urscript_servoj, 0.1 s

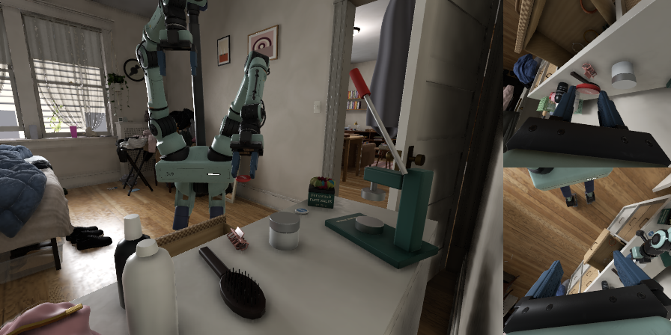R joints -54 22 -7 60 -16 107 42, 297 22 1226, 0 0 -100, 0 100 0, 94. L joints 6 18 -4 114 -37 -1 8, 487 249 923, 67 -10 -74, 17 98 2, 42. Torso joints 312. Camera 1122 272 1070, -98 0 -20, 0 100 1
servoj([-0.9408, 0.3901, -0.1261, 1.0549, -0.2872, 1.8675, 0.7382]) # right
rq_move(0) # right
servoj([0.0978, 0.3082, -0.0717, 1.9891, -0.6441, -0.0204, 0.1456]) # left
rq_move(142) # left
set_torso([0.312])

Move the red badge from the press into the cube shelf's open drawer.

servoj([0.1074, 0.3913, 0.0387, 1.9736, -0.6834, -0.0123, 0.1057]) # left
rq_move(158) # left
